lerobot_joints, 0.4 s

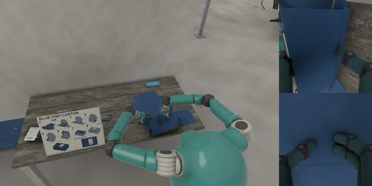R joints 86 28 -82 71 82 -76 -28, 522 -40 18, 1 -1 -100, 1 100 -1, 33, tips 0 -27 144, 12 23 145, -12 24 145. L joints 59 57 -47 95 99 -67 -52, 490 128 110, 1 -60 -80, 2 80 -60, 39, tips 0 29 145, 12 -28 146, -12 -27 146. Torso joints 471. Base. Camera -284 518 1236, 67 -28 -69, -37 -93 2
{"right_j1.pos": 86.2, "right_j2.pos": 28.3, "right_j3.pos": -81.7, "right_j4.pos": 70.5, "right_j5.pos": 82.1, "right_j6.pos": -75.5, "right_j7.pos": -28.4, "right_grip.pos": 27, "right_thumb_x.pos": 0.0, "right_thumb_y.pos": -27.1, "right_thumb_z.pos": 144.5, "right_index_x.pos": 11.5, "right_index_y.pos": 23.3, "right_index_z.pos": 145.0, "right_middle_x.pos": -11.5, "right_middle_y.pos": 23.6, "right_middle_z.pos": 145.2, "left_j1.pos": 59.4, "left_j2.pos": 56.9, "left_j3.pos": -46.9, "left_j4.pos": 94.5, "left_j5.pos": 99.4, "left_j6.pos": -67.1, "left_j7.pos": -51.6, "left_grip.pos": 31, "left_thumb_x.pos": 0.0, "left_thumb_y.pos": 28.7, "left_thumb_z.pos": 145.3, "left_index_x.pos": 11.5, "left_index_y.pos": -28.2, "left_index_z.pos": 146.5, "left_middle_x.pos": -11.5, "left_middle_y.pos": -27.4, "left_middle_z.pos": 146.5, "t1.pos": 470.7, "forward.pos": 0.0, "left.pos": 0.0, "turn_left.pos": 0.0}

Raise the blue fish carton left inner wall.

{"right_j1.pos": 85.7, "right_j2.pos": 28.1, "right_j3.pos": -82.0, "right_j4.pos": 70.3, "right_j5.pos": 81.9, "right_j6.pos": -74.9, "right_j7.pos": -28.5, "right_grip.pos": 30, "right_thumb_x.pos": 0.0, "right_thumb_y.pos": -27.6, "right_thumb_z.pos": 145.2, "right_index_x.pos": 11.5, "right_index_y.pos": 27.2, "right_index_z.pos": 146.4, "right_middle_x.pos": -11.5, "right_middle_y.pos": 27.4, "right_middle_z.pos": 146.7, "left_j1.pos": 70.7, "left_j2.pos": 50.0, "left_j3.pos": -55.7, "left_j4.pos": 95.8, "left_j5.pos": 88.1, "left_j6.pos": -73.5, "left_j7.pos": -35.7, "left_grip.pos": 29, "left_thumb_x.pos": 0.0, "left_thumb_y.pos": 26.6, "left_thumb_z.pos": 144.8, "left_index_x.pos": 11.5, "left_index_y.pos": -28.1, "left_index_z.pos": 146.4, "left_middle_x.pos": -11.5, "left_middle_y.pos": -27.6, "left_middle_z.pos": 146.5, "t1.pos": 469.8, "forward.pos": 0.0, "left.pos": 0.1, "turn_left.pos": 0.0}
